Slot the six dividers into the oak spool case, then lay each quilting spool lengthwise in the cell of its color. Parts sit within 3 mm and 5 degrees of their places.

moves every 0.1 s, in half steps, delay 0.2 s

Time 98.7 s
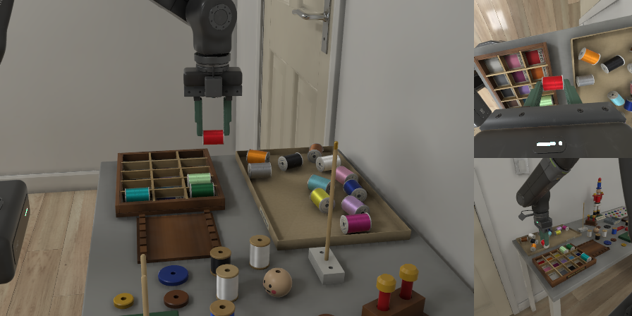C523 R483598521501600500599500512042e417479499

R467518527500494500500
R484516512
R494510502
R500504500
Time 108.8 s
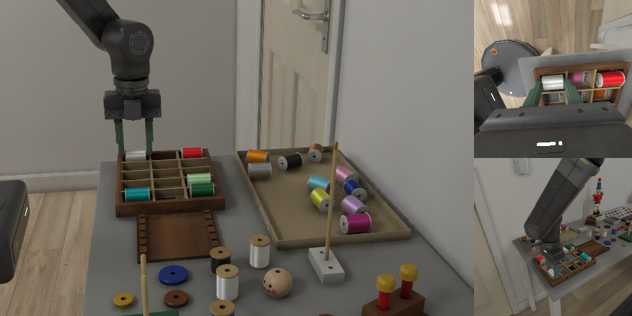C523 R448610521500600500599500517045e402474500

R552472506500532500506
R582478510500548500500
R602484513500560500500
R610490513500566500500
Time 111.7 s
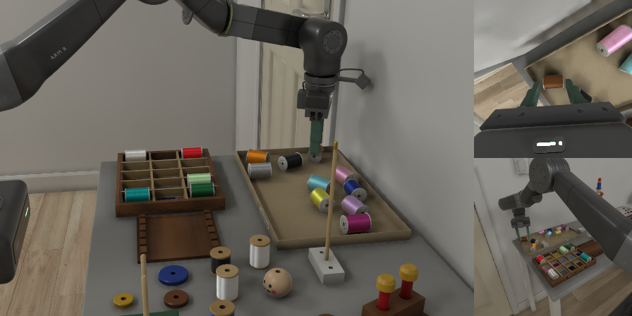C523 R543612534500600500477500403051e459521513

hold
R498498500500500500488
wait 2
R498498498
hold
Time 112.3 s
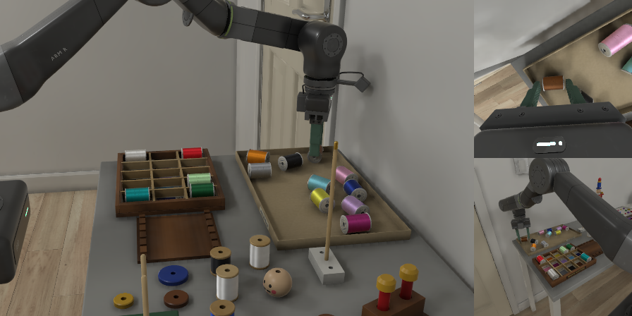C523 R543613534500600500477500403048e459521513

hold
hold
hold
R498486500
R498470500
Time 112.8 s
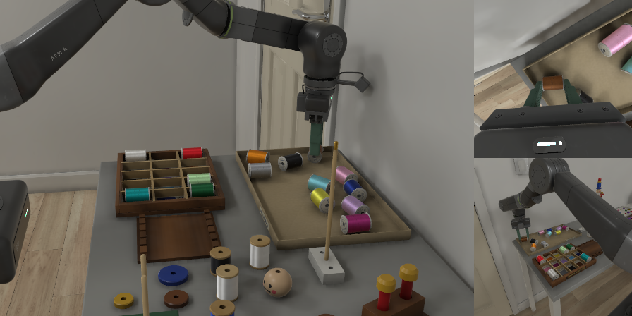C523 R543613534500600500477500403042e459521513

R498456498
R496452496
R478458487500506500500
R457466477500516500500
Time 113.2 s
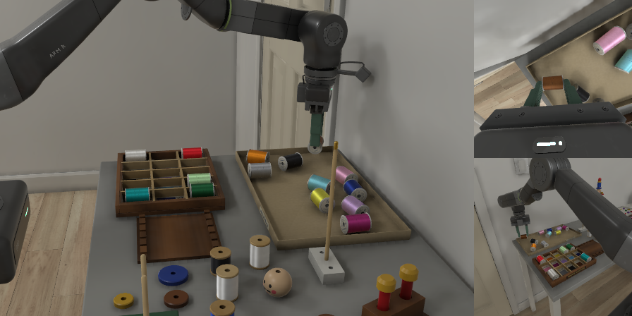C523 R543605534500600500477500403042e457518512

R431472464500526500500
R413478455500532500500
R405484449500534500500
R403488449500536502500
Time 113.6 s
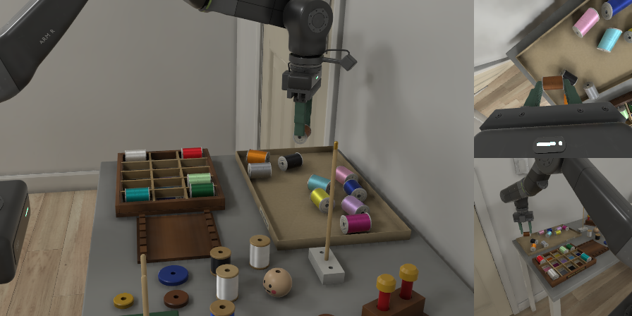C523 R530599527500600500461500408042e447503507

R405492449500536502500
R405492449498536500500
R405494449498534500500
R405496449500534500500
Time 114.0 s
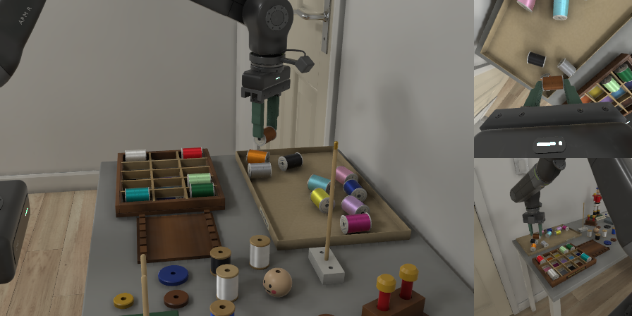C523 R507598515501600500435500424042e433488500

R405498449500536502500
R403498449500536502500
R405500449500536500500
R405500449500534500500
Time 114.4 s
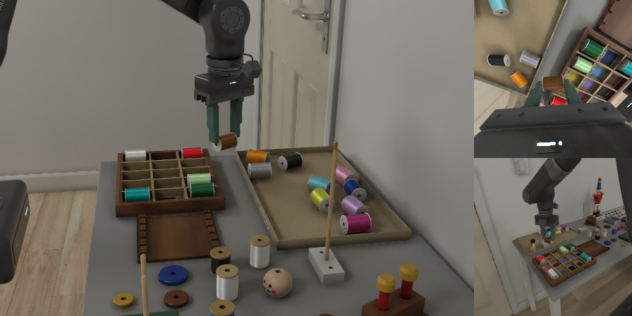C523 R489597505500600500419500441042e420479493

R405502451500534500500
R405504451500536502500
R407508451500534502500
R415510456500532500500
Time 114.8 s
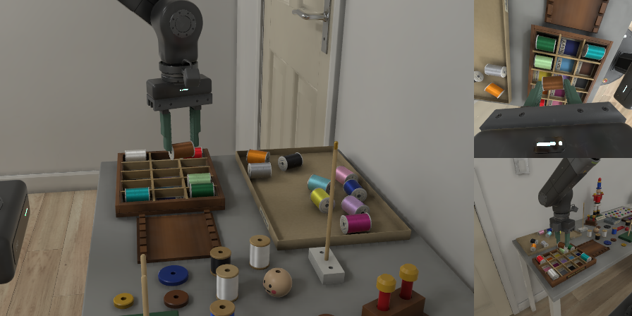C523 R469598495500600500407500464042e406472487

R435512466500524500500
R457516477500516502500
R478516489
R494512498498502500500
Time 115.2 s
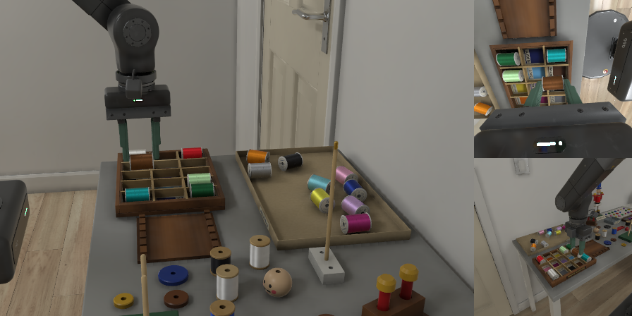C523 R455601487500600501402500482042e398470483

R500506500
hold
hold
R500512500
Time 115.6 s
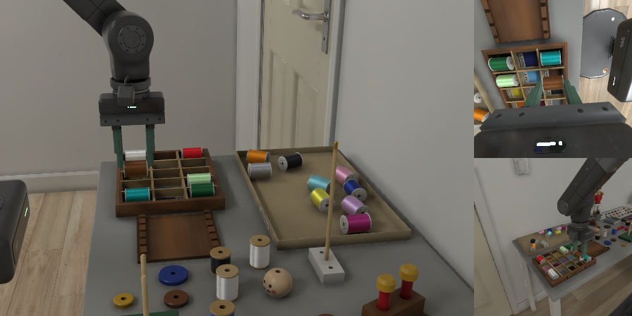C523 R454603487500600500401500483042e399470483

R500528500
R500534500
R500532500
R500522500
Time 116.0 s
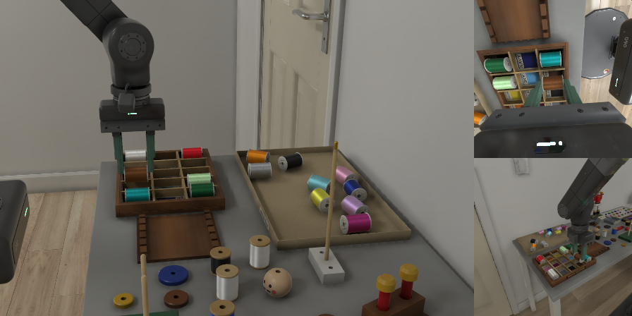C523 R454608487500600500401500483042e404471485

R498514500502500500510
R498506500500500500503
R498502500500500500500
hold
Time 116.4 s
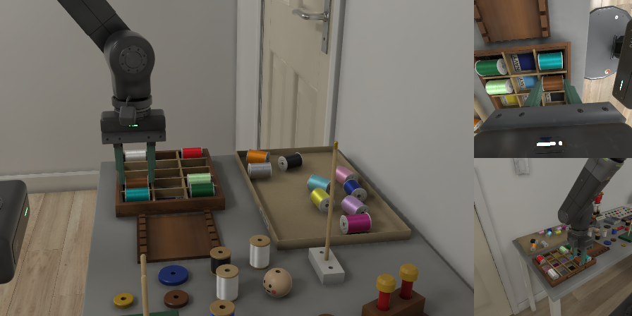C523 R454611487500600500401500483042e408473487

hold
R500498500
hold
hold
hold
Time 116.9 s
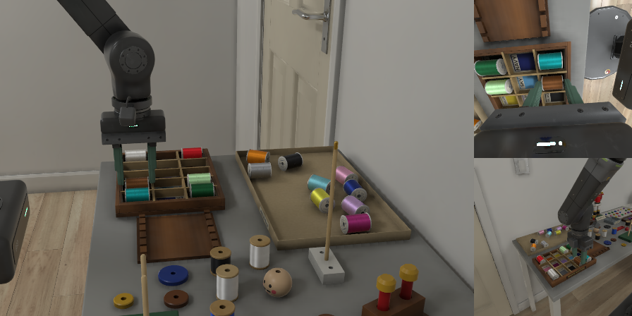C523 R454611487500600500402500483045e408473487

R498484500
R502470498
R520468491
R544474485500500500506
R571480476500498500500
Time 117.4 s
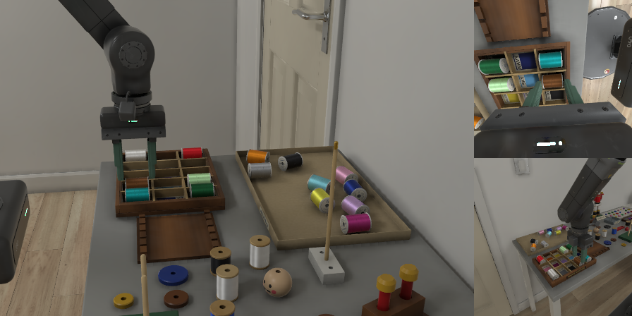C523 R455607487500600500402500483045e404471485

R591484471
R599488467
R599492465500498500500
R599494465
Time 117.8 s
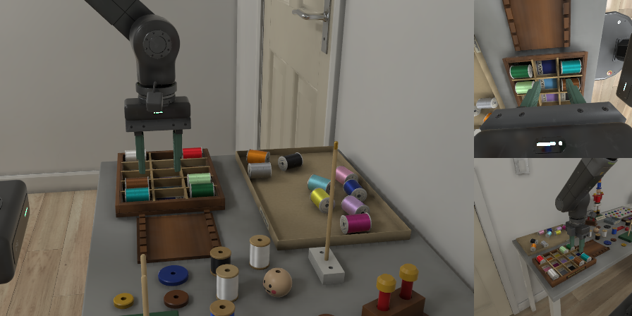C523 R471603481500600500402500482051e413474483

R599496467498498498500
R599496467498498498500
R599496467500498498500
R599498467
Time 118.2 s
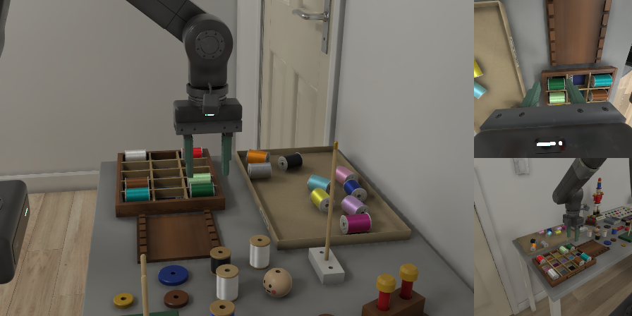C523 R493602474500600500402500480051e428481481

R599500467500498500500
R599500467
R599502467500498498500
R599504467
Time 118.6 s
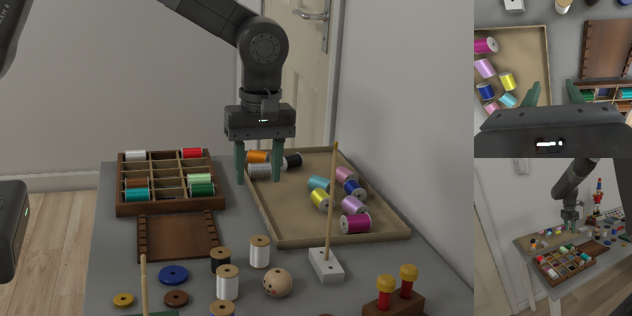C523 R515602467499600500402499479051e442491478

R597504467500498498500
R595506469
R589510471498498498500
R567514478
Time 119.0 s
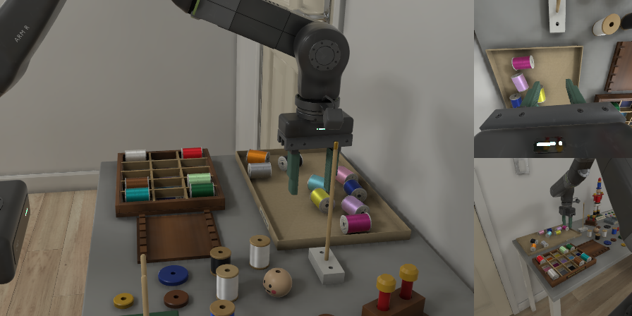C523 R536603459500600501403500478051e456505474

R542514485500498498500
R520512495
R506510498
R498504502
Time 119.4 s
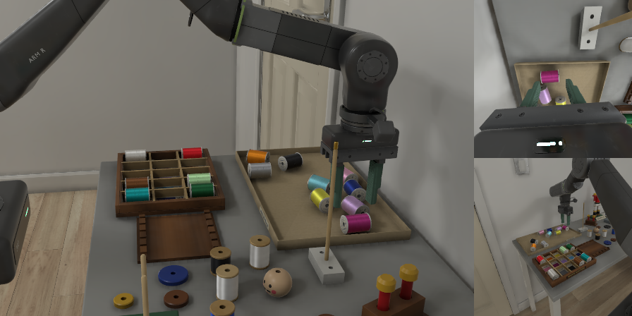C523 R549606455500600500403500476051e464515472

hold
hold
hold
hold
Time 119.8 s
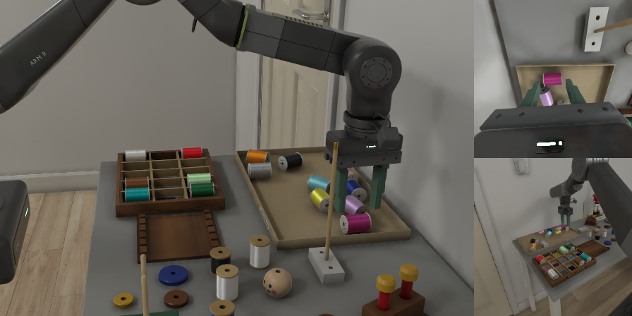C523 R550607455500600500403500476051e464516472

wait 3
R500512502
R500526502
R500526502
R498516500
R498506500
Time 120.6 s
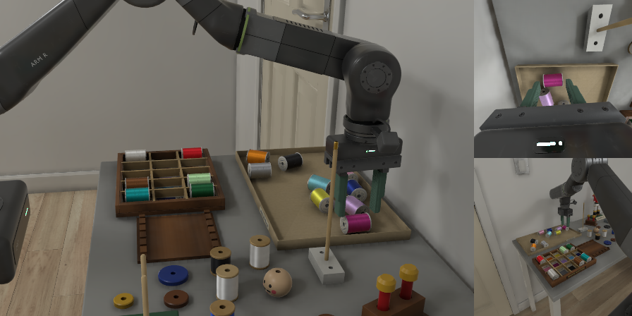C523 R550611455500600500403500476051e466518473

hold
R498498502
R498498502500500500488
hold
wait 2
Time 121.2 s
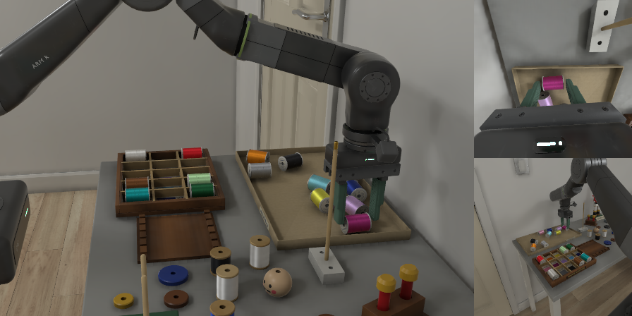C523 R550613455500600500403500476051e466518473

hold
hold
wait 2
R498486500
R498472500
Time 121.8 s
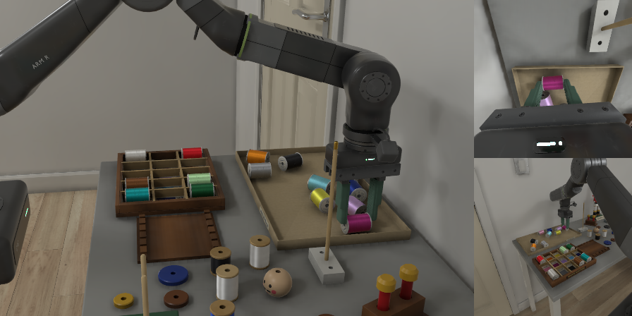C523 R550613455500600500403500476042e466518473

R498458500
R494452504
R478456515
R457464529
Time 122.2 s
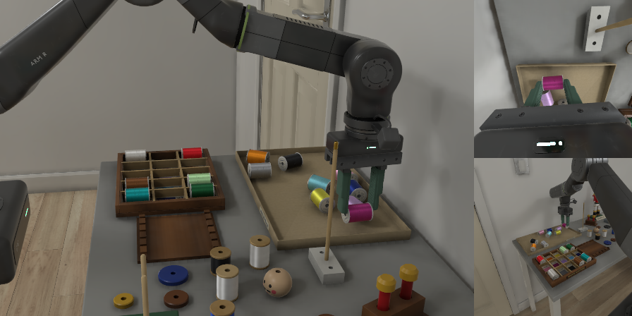C523 R550605455500600500403500476042e464515473

R435472544500502500500
R418478554
R410482559500502502500
R408488559500502502500
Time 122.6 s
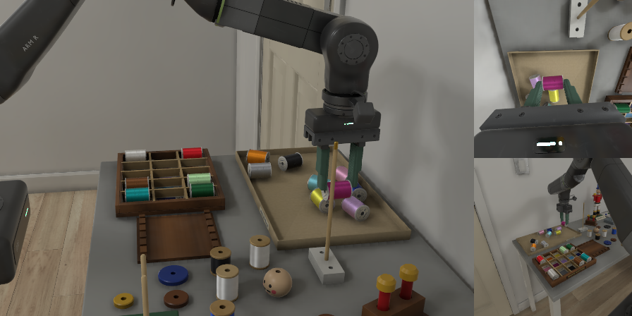C523 R537599464501600500403501477042e453502477

R408492561500502500500
R408492561500502500500
R408494559
R410496559500502500500
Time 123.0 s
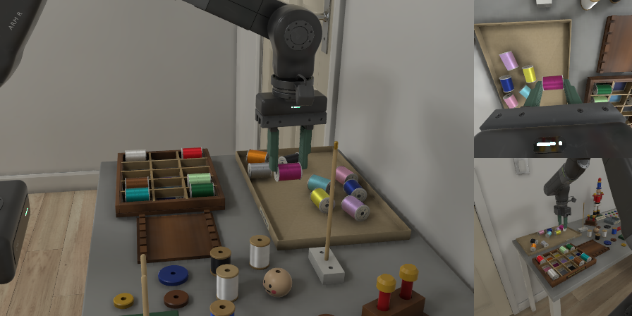C523 R517597477500600500402500479042e439489483

R410496559
R408498561500502502500
R408500559
R410500559502502500500
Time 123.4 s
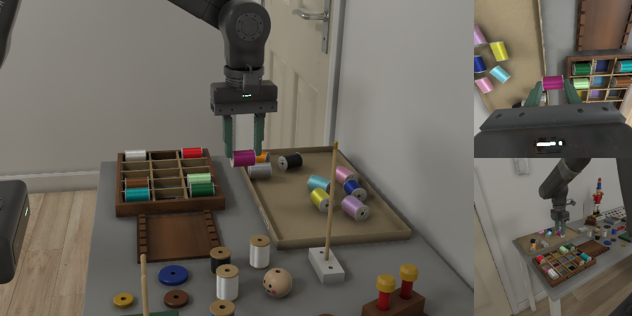C523 R498597490500600500402500480042e426481488

R410502559502504500500
R408504559
R412508557
R418510554500502500500
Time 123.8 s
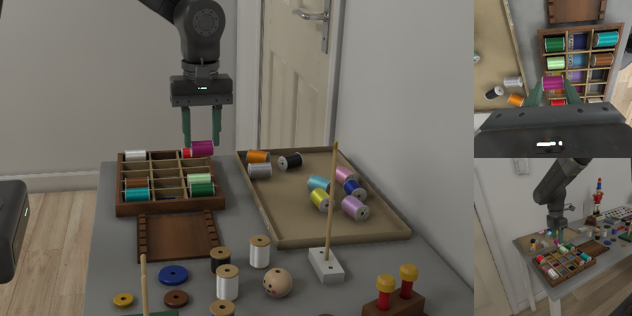C523 R479598503500600500402500482042e413475491

R437514540
R457514527
R480514511
R494510504
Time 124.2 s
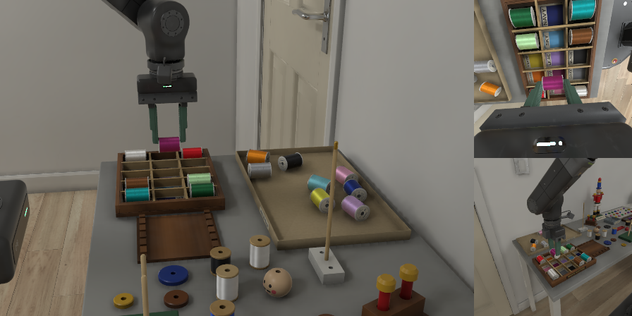C523 R465601512501600500401500483042e406473494

R500506500
hold
hold
R498500498
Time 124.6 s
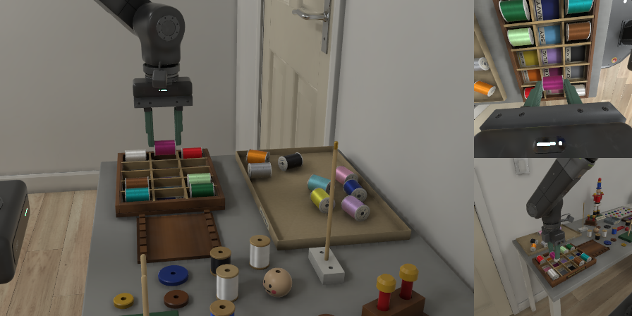C523 R464602513500600500401500483042e406474495

R498502498
R498514498
R500526498
R500532498
R500530498
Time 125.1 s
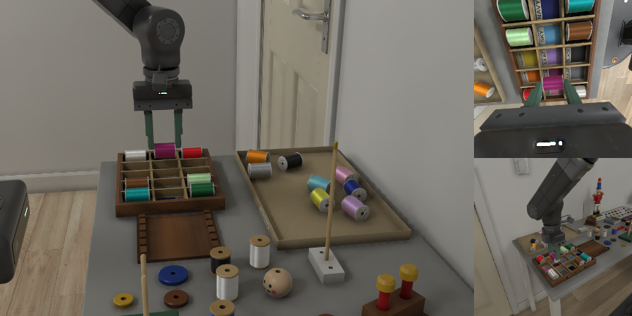C523 R464606512500600500401500483042e409475496

R498524498
R498514500500500500503
hold
R500500500
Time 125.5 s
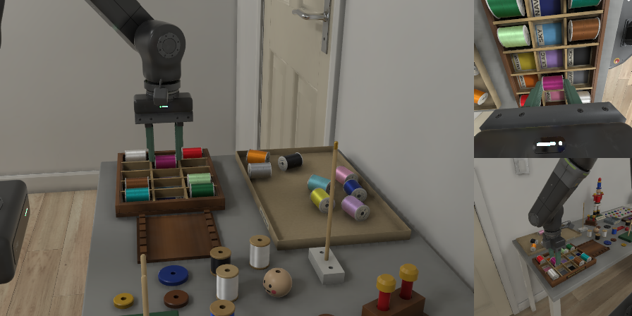C523 R464611512500600500401500483042e413477499

hold
hold
hold
hold
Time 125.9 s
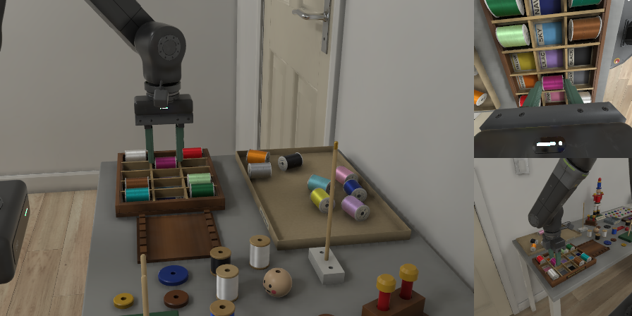C523 R464611512500600500401500483045e413477499

hold
hold
hold
R500500496
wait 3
R498484500
R496468502
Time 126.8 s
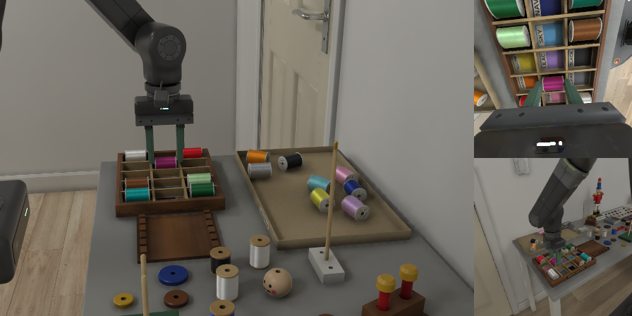C523 R465611512500600500401500483045e413477499

R482454507
R463452517
R439466532
R425488540
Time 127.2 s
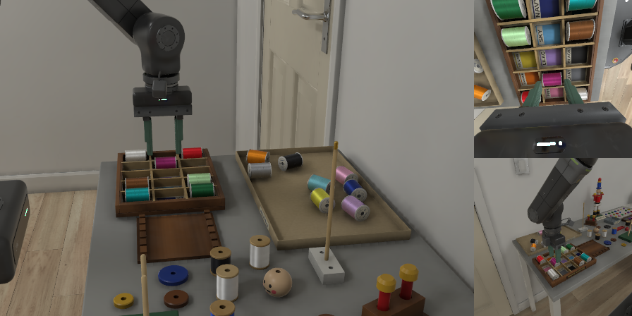C523 R462604513500600500401500483045e404473495

R439510532
R463524519
R484522508
R494514502
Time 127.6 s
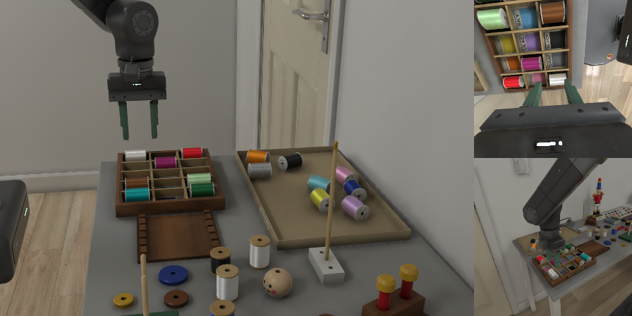C523 R449603520500600499401500483045e398472496

R498508498
R500504498
hold
R500500500
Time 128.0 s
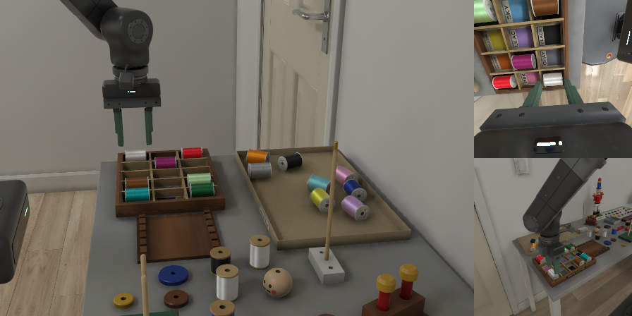C523 R448606521500600500401500483045e399472498

hold
hold
R498514500
R498526502
R498526502
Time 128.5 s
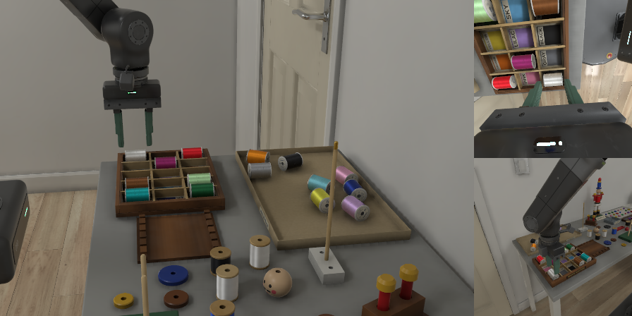C523 R448608521500600500401500483045e400473499

R500518502
hold
hold
hold
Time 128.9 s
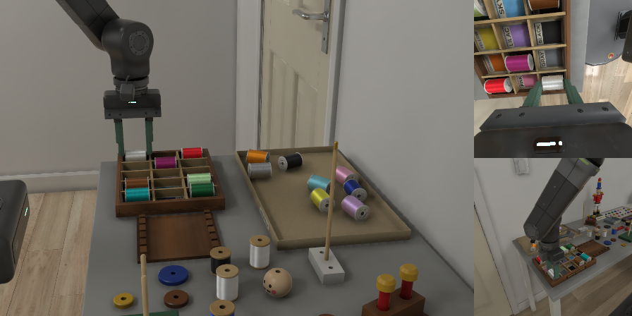C523 R448611522500600500401500483045e403474502

R500500498502500500494
hold
R498500498500500500500
R498498500
hold
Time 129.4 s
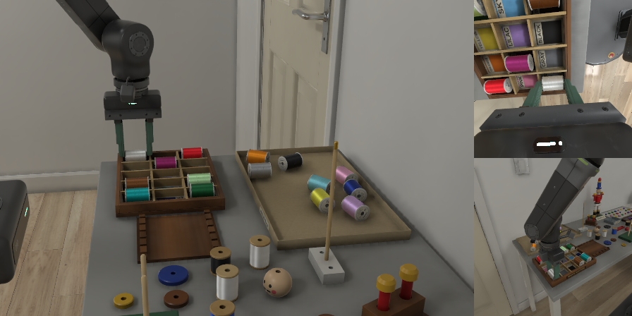C523 R448612521500600500401500483042e403474502

R500494500
R500494498
R500496494
hold
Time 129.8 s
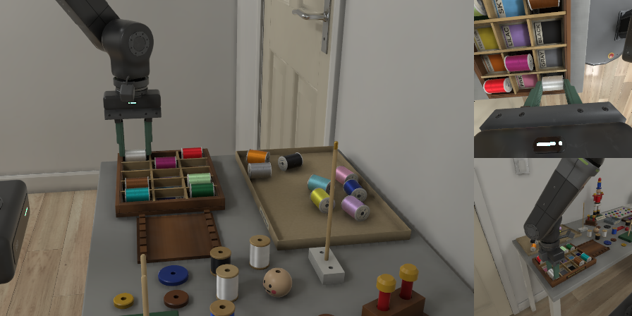C523 R448611522500600500401500483042e403474501

R500500496
R500502498
hold
R498502500500500500510
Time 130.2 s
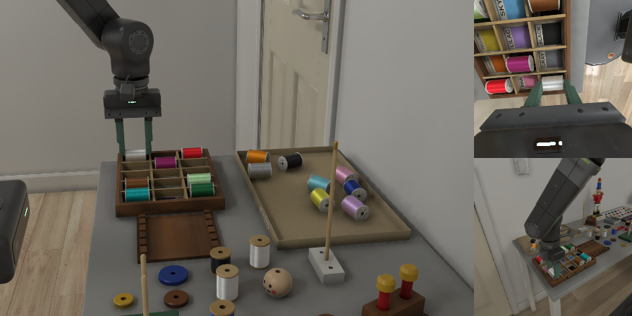C523 R448611521500600500401500483042e403474501

R498500500500500500503
hold
hold
R500500498
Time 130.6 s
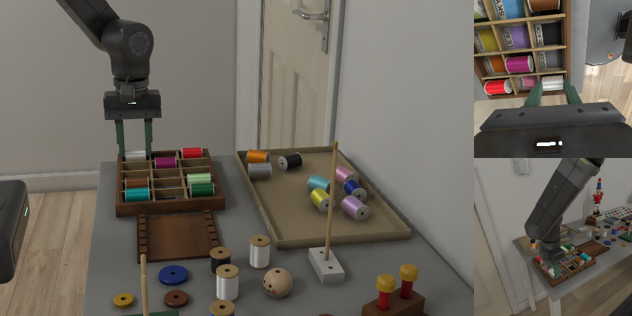C523 R448611521500600500401500483048e403474501

hold
hold
hold
R500484500
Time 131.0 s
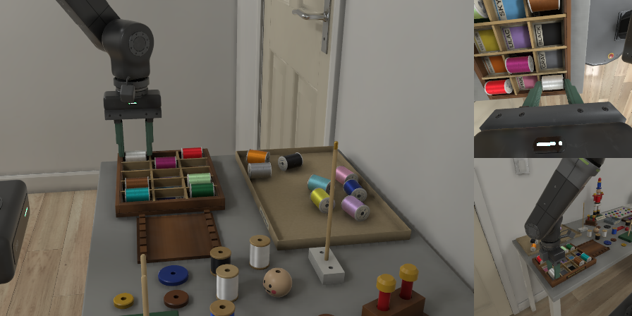C523 R448611521500600500401500483045e403474501

R504470500
R522466499500496500500
R548470497500492500506
R578478498500490500500
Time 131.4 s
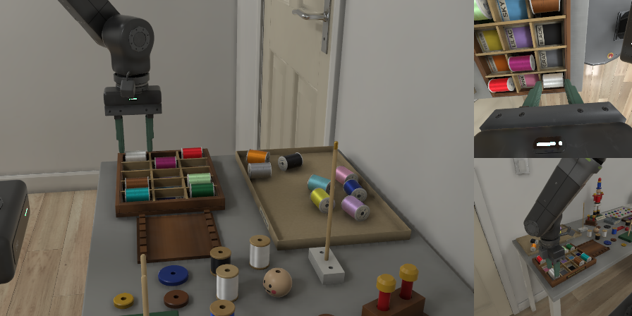C523 R449607521500600500402500483045e401473498

R598484499500486500500
R608490499500484500500
R608492499500484500500
R608494499500484498500
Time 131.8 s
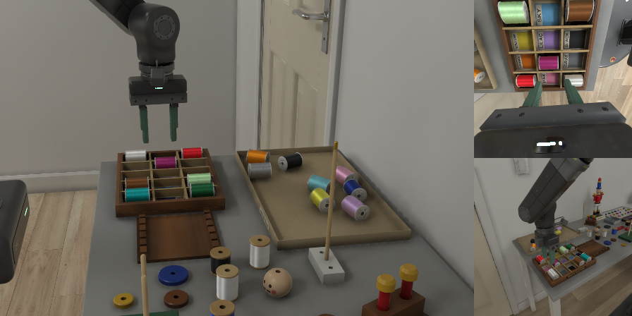C523 R467603521500600500404500474051e411476499

R608496499500484498500
R608498499500484498500
R608500499500484500500
R606502499500484500500
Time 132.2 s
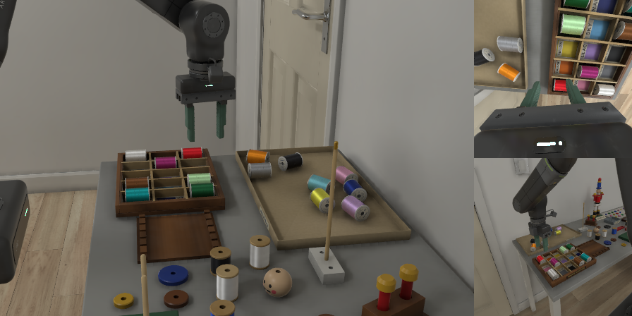C523 R490602521499600500407500462051e425484502

R606506499500484498500
R604508499500486498500
R598510499500486498500
R574514500500488498500
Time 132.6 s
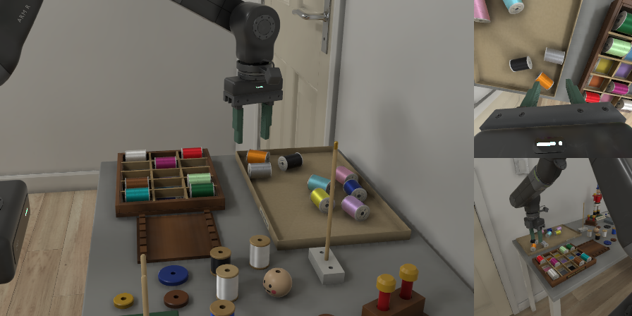C523 R514603521499600500413499451051e440495504

R546518499
R520514499500498500500
R506510500
hold
